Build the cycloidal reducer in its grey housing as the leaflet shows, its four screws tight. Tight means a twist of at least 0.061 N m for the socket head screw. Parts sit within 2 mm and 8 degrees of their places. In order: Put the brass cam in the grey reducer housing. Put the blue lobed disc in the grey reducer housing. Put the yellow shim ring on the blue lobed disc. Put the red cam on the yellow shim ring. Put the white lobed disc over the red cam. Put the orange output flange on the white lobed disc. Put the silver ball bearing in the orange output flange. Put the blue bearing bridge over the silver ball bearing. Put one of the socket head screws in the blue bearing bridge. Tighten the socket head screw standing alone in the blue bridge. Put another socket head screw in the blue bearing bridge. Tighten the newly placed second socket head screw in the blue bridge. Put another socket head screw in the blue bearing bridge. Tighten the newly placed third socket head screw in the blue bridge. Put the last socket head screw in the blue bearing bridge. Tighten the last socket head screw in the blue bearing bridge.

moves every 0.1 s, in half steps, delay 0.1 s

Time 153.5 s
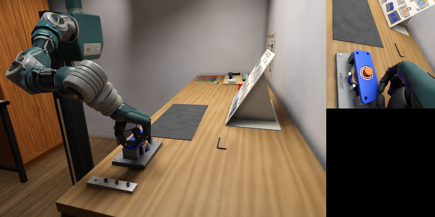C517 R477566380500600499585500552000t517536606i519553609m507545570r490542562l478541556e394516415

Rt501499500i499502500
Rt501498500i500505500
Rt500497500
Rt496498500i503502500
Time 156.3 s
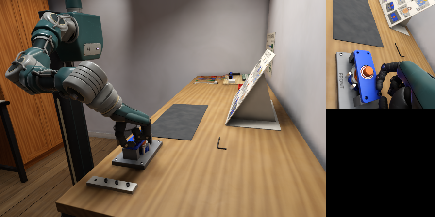C517 R477566380500600499585500552000t509535606i526555608m507545570r490542562l478541556e394516415

Rt505507499i496492498
Rt506505499i496494498
hold
hold
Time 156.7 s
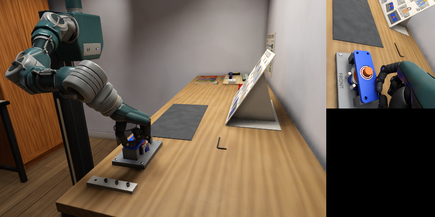C517 R477566380500600499585500552000t511538607i524552609m507545570r490542562l478541556e394516415

Rt505504497i497495496
Rt506505497
Rt506505497i497495496
Rt505505497
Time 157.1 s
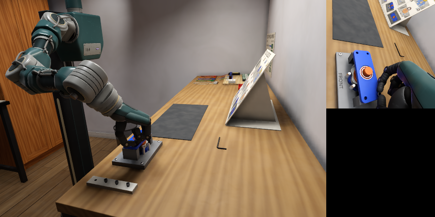C517 R477566380500600499585500552000t514536607i522553609m507545570r490542562l478541556e394516415

Rt505506497i499495497
Ri500495497
Rt502500499i499500499
Rt501498499i499503499
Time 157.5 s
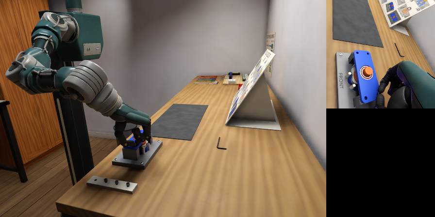C517 R477566380500600499585500552000t517536606i519554609m507545570r490542562l478541556e394516415

Rt501497499i499505499
Rt499498500i501504500
Rt496499500i504501500
Rt492501500i507498500
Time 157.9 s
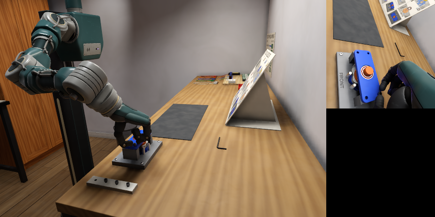C517 R477566380500600499585500552003t517533605i519558608m507545570r490542562l478541556e394516415

Rt492502501i507497500
Ri503496500
Rt500504500i499495499
Rt504507498i496493498
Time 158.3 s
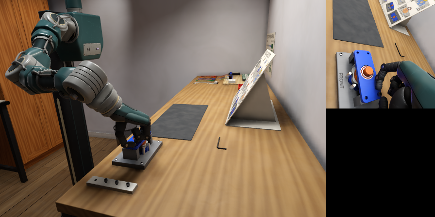C517 R477566380500600499585500552000t509535606i526554608m507545570r490542562l478541556e394516415

Rt506507498i496493498
Rt505504499i497495498
hold
Rt505504498
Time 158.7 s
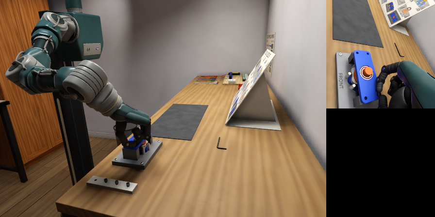C517 R477566380500600499585500552000t511537607i524552609m507545570r490542562l478541556e394516415

Rt506504497i497496496
hold
Rt506505497
Rt505505497i498495497
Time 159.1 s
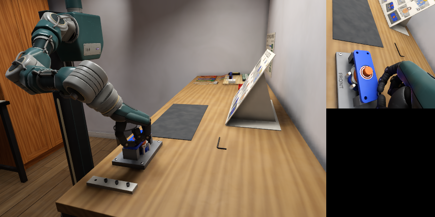C517 R477566380500600499585500552000t514536607i521553608m507545570r490542562l478541556e394516415

hold
Rt504506497
Rt502499499i500501499
Rt502497499i500504499
